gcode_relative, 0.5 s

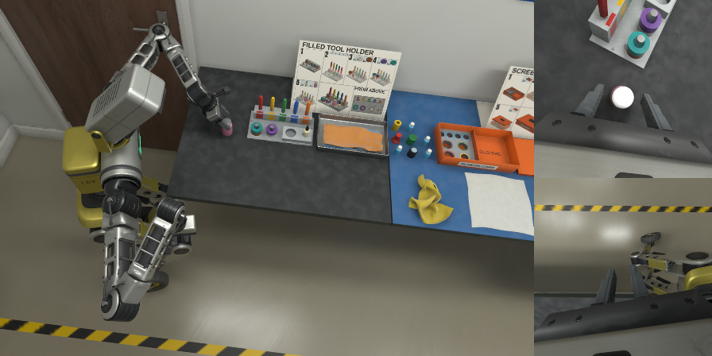R 208 -326 182, 0 0 -100, -100 7 0, 25. L 430 197 79, 50 -2 -87, -4 -100 0, 66. Base. Camera 317 -815 1387, 15 48 -87, 98 -20 6

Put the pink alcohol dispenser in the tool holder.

T2 G91 G1 X0.1 Y-0.5 Z-32.7 A0.0 B0.0 C0.0 S55.7
